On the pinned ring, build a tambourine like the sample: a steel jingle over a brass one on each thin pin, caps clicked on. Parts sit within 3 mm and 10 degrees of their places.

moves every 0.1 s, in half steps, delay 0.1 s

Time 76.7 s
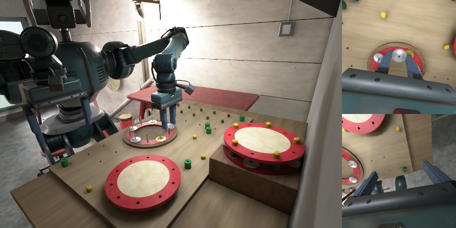C523 R430555358500600500436500423110e360501330 L491576399501600500437500422035e507504470

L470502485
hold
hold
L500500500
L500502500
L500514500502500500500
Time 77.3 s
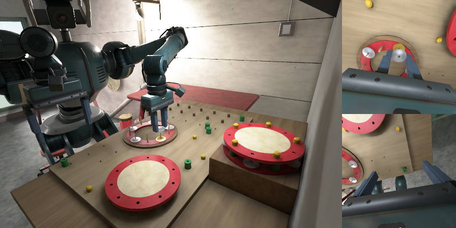C523 R430555358500600500436500423110e360501330 L487576397500600500437500422035e506505468

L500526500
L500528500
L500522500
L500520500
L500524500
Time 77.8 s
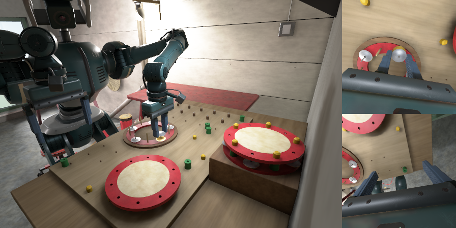C523 R430555358500600500436500423110e360501330 L487582397500600500437500423035e506508466

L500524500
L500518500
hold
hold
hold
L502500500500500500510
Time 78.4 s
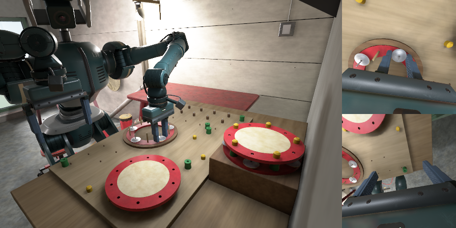C523 R430555358500600500436500423110e360501330 L487586397500600500437500422035e506510466

L502500500500500500509
hold
hold
L498492500
L498476500
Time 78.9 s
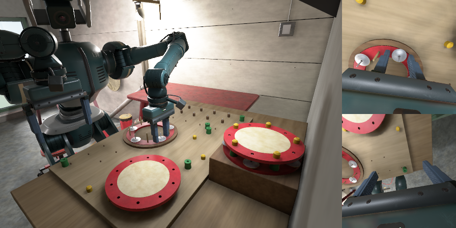C523 R430555358500600500436500423110e360501330 L488586397500600500437500422044e506509466

L500460498
L503450496
L511454484498500498484
L523470463497500495500e487484480
L532486443495500495500
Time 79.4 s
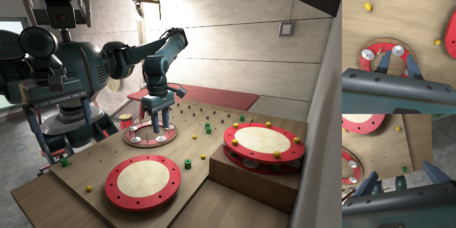C523 R430555358500600500436500423110e360501330 L490575393502600499437500422029e505505465

L539494428493500493500
L544498420493500493500
L547500419493502491500
L547504419493502491500
L547506419493500493500
